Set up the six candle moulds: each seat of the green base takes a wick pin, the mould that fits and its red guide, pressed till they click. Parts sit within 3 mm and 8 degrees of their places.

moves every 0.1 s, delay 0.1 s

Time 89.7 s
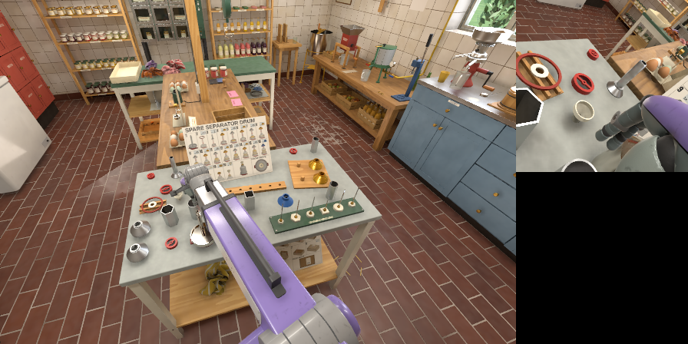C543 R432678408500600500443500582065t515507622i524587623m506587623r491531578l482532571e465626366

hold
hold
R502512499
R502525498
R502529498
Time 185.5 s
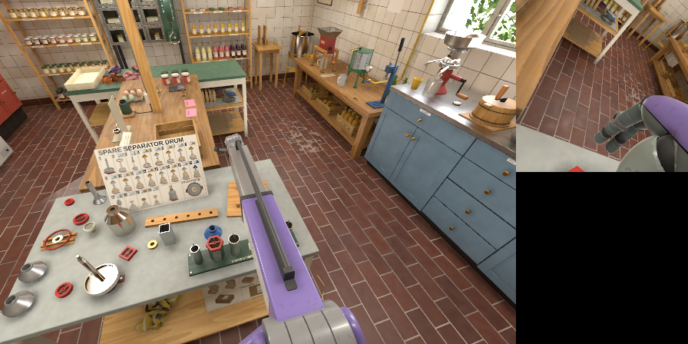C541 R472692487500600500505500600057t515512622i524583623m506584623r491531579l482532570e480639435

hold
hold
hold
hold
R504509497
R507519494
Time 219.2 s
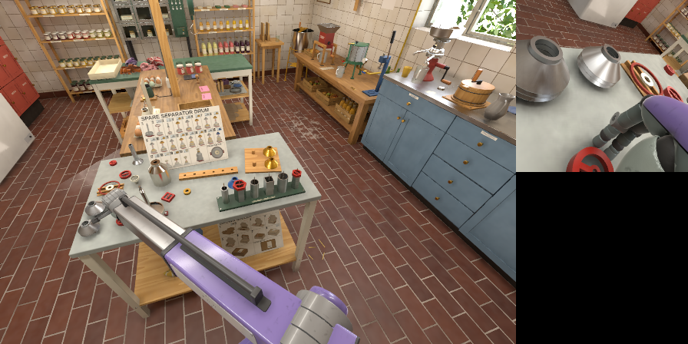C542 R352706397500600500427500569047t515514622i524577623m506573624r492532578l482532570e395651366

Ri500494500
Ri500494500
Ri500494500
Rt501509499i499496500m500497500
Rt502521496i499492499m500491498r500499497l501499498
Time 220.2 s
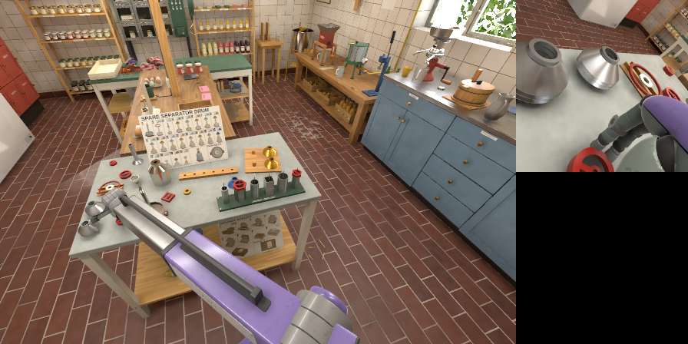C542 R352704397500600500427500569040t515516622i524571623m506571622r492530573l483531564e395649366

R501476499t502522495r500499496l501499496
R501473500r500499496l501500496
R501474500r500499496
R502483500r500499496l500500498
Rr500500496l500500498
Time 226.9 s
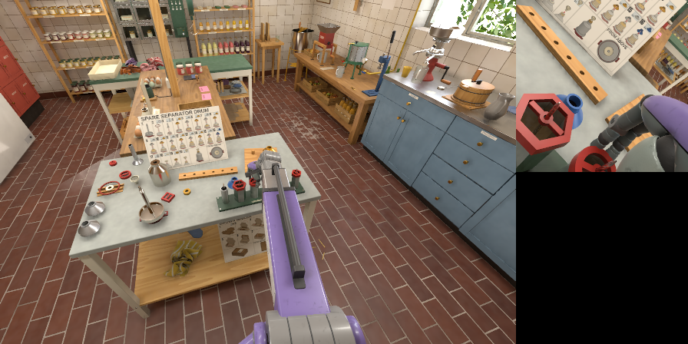C542 R495683435500600501455499589040t515516622i524572623m506571622r492529564l483531556e514631387

R500498499
Rm500486495
Rt502522495i498487497m500490497
Rt502521495
hold
Rt501511498i499494499m500495498r500500499
Rt500501500i500500501m500499500r500500499l499500500
Rt500499500i500501500m500501500r499500500l499500500
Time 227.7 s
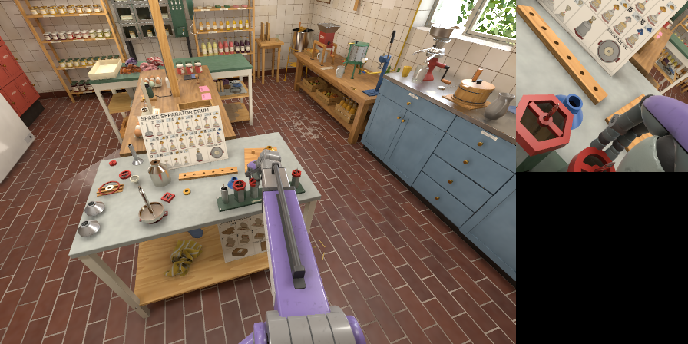C542 R495683435500600501455499589042t514516622i524572623m506572623r492529564l483531556e514631386

Rr499500500l501500500
Rt500499500m500501500r500500501l501500500
Ri500501500r501500500
Rt500495500i500505500m500505500r500500501l500500501
Rt501494500i500511500m500511500r500500503l500499505
R501499500m500511500r499502510l500500509
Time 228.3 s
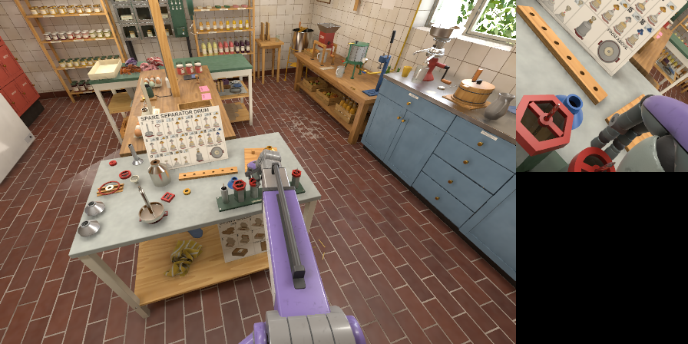C542 R495683435500600501455499589050t514512622i524576623m506576623r492529565l482531556e514631386

Rt500499500m500507500l500501510
Rt500502500m500502500r500501505l500501508
Rr500501503l500501504
R499491499t500501500r500501503l500501502
R498477499r500501503l500501502
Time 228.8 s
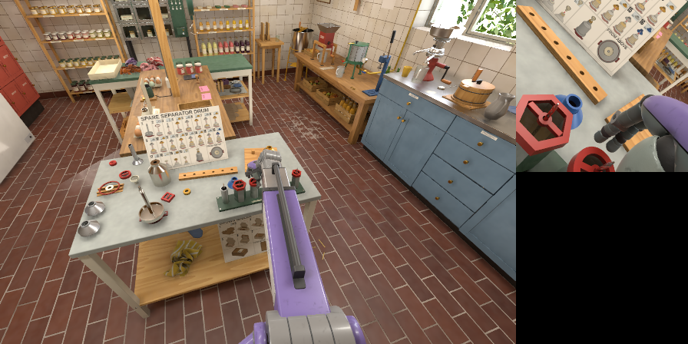C542 R496682435500600501455499589060t515510622i524585623m506585623r492531575l482531567e514630386

R487467499500498500500l500501502
R470466499500494500500l500501503
R456472499500491500500
R447481499500489500500
R444490498500488500500
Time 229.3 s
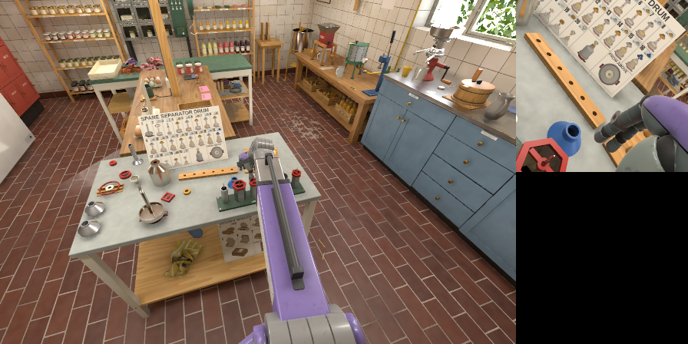C542 R482668435500600501447500585060t515510622i524585623m506585623r492531578l482533570e502618388

R443496498500488501500
R443501498499488501500
R442505498499488501500
R443508498500489501500
R445510498500489501500
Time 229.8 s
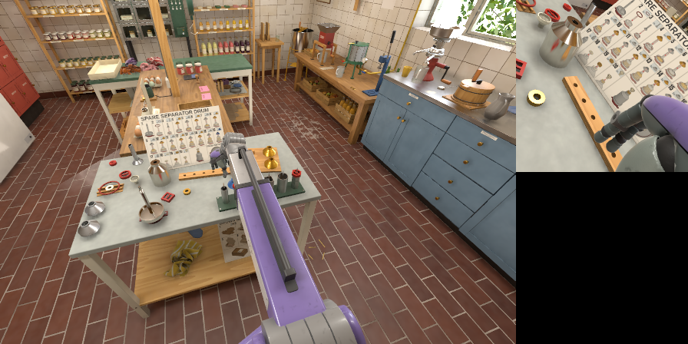C542 R452668433501600500430501572060t515510622i524585623m506585623r492531578l482533570e480619393

R445513498500489501500
R445515499500489501500
R445517499500489501500
R447518499500489501500
R447521498501489501500
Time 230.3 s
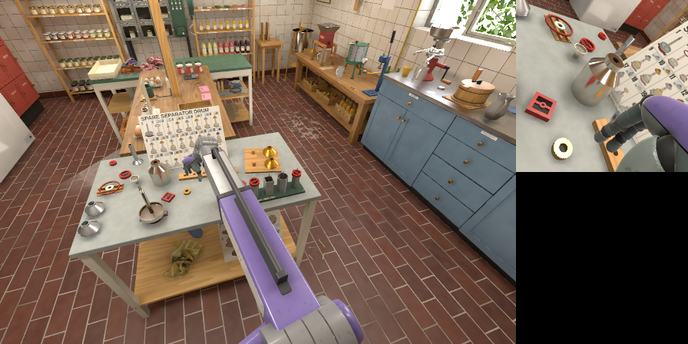C542 R423676432501600500418501557060t515510622i524585623m506585623r492531578l482533570e457626398

R449522498501489501500
R450525498500490501500
R451528499500490501500
R459529499500492501500
R472528499500494500500
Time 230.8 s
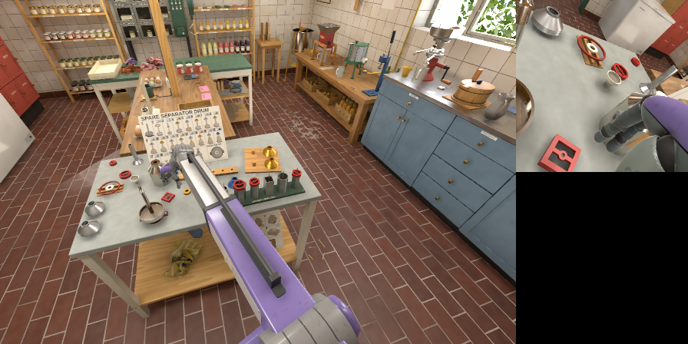C542 R397689431501600500408500540060t515510622i524585623m506585623r492531578l482533570e436638403

R485521499
R495510500500499501500
hold
R502499500
hold
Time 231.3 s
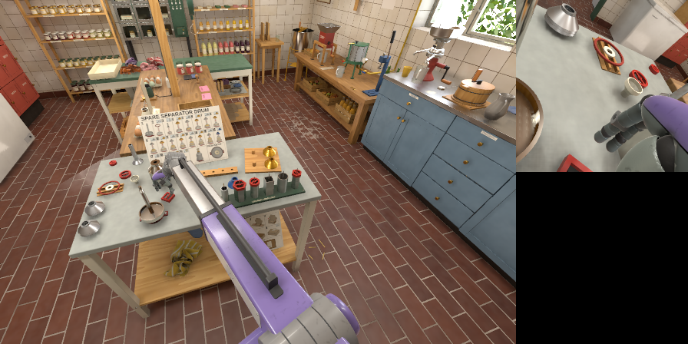C542 R391696431500600500407500536060t515510622i524585623m506585623r492531578l482533570e432643404

hold
hold
R502498500
hold
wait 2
R502510500
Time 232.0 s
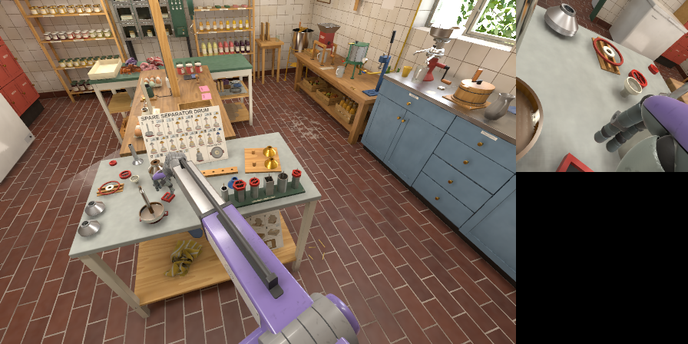C542 R391696431500600500407500536060t515510622i524585623m506585623r492531578l482533570e433643404

R503521500
R502524500
R502519500
R501511499
hold
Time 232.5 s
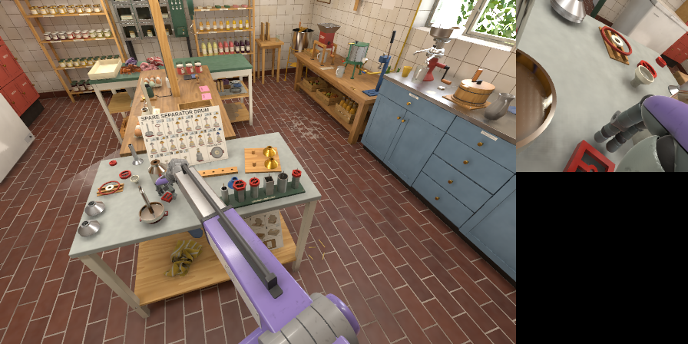C542 R392706431500600500407500536060t515510622i524585623m506585623r492531578l482533570e433651404

hold
Rt500502500i499499500m500498500
Rt500505500i499496500m500495500
hold
Rt500504500i500496500m500495500
Ri500497500m500495500
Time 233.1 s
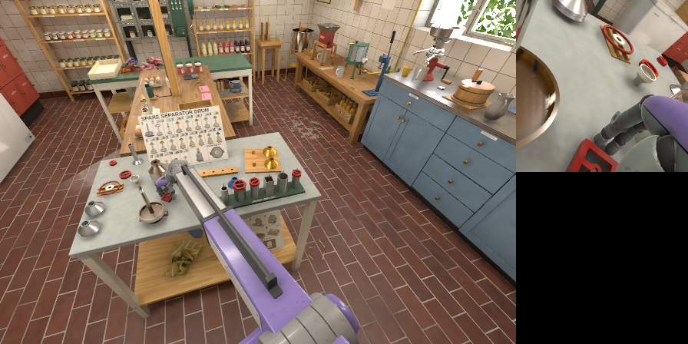C542 R391706431500600500407500536051t515515622i523581623m506580623r492531578l482533570e433651404

Ri500496500m500495500
Rt500502500m500495500
Rt500502500i500496500m500495500
Rt500503500i500495500m500498500
Rt500498500i500494500m501500500
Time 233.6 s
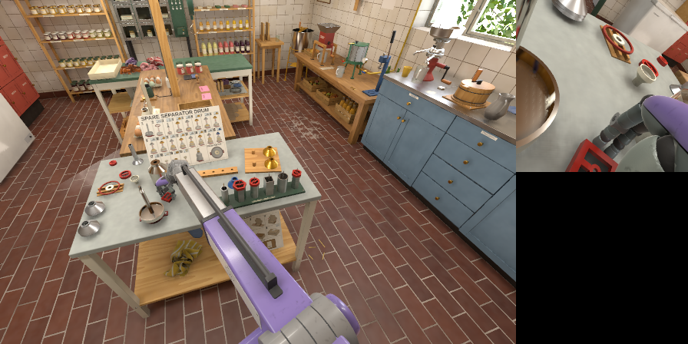C542 R391706431500600500407500536044t515516622i523575623m506575623r492531578l482533570e433651404

Ri500494500
Rt501511497i500495499m500493498r500499498l501499499
Rt502526493i499491498m499488496r500499496l501499497
Rt503534489i499487497m499484495l502499496
R502498500t503531491i498485497r500499496l502499496
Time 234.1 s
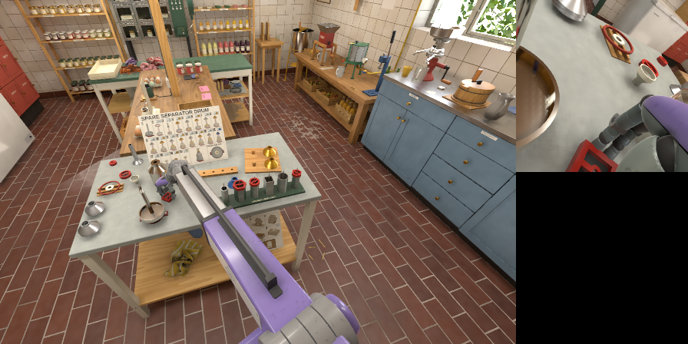C542 R391706431500600500407500536041t515518621i524573623m506573623r492531576l482532567e433651404

R502493500t503531491i498484497m500484495r500499496l502499496
R501487500r500499496l501499496
R501480499i499484497r500499496l501499496
R501476499500499500500r500499496l501499496
R501473500r500499496
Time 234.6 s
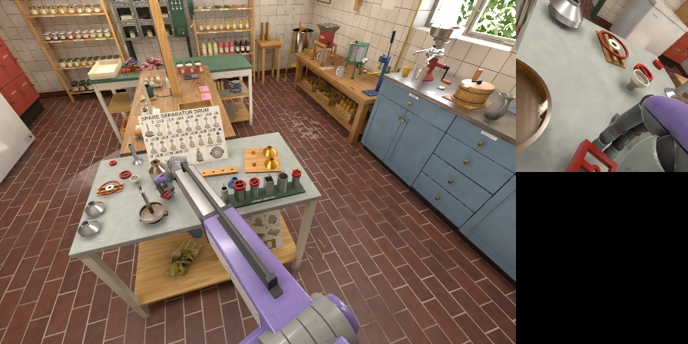C542 R392699431500600500407500536040t515517622i524573623m507573623r492529571l484530561e433645404

R501475500r500499496l500500498
R501483500r500499496
hold
Rr500500497l500501499
hold
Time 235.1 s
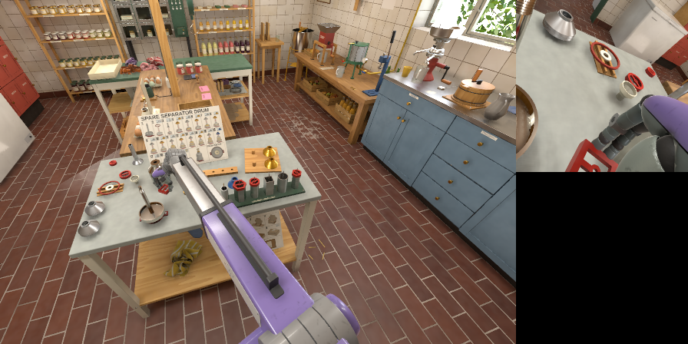C542 R392692432500600500407500536040t515517622i524573623m507573623r492528566l483531557e433639405

R501499499
Rr500500497l500501500
hold
R500499499
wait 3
R512491501500503500500
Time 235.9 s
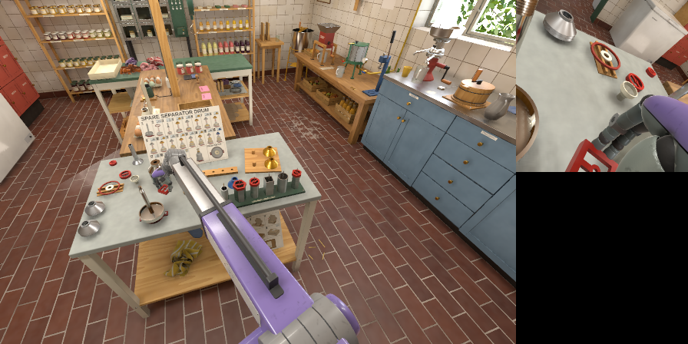C542 R391692431500600500407500536040t515517622i524573623m507573623r492528564l483531557e433639404

R524483503500505500500
R538479506501507500500
R546479507501510500500
R552480508500511500500
R553482507500511500500
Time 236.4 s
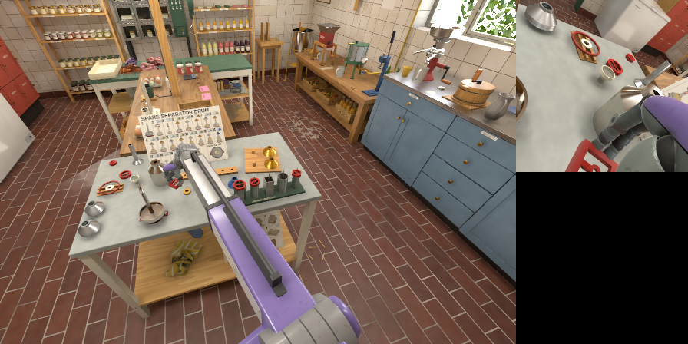C542 R410683434500600500413500549040t515517622i524573623m507573623r492528564l483531557e449632402

R554483507500511500500
R553484506500511499500
R553485505500511499500
R554485505500512499500
R555485504500512500500
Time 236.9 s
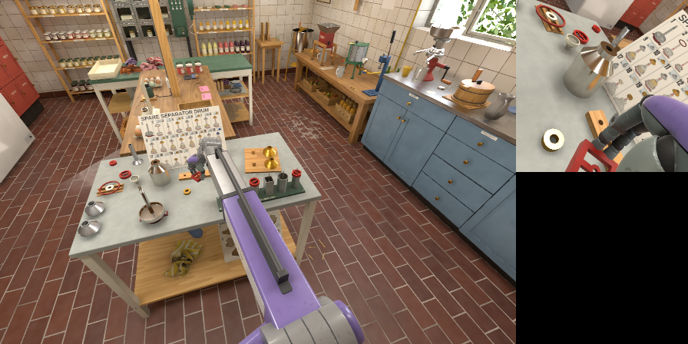C542 R437675438500600500424500565040t515517622i524573623m507573623r492528564l483531557e471625399

R554486503500511500500
R554487503500511499500
R554487502500511499500
R554488502500512499500
R555489501500512499500
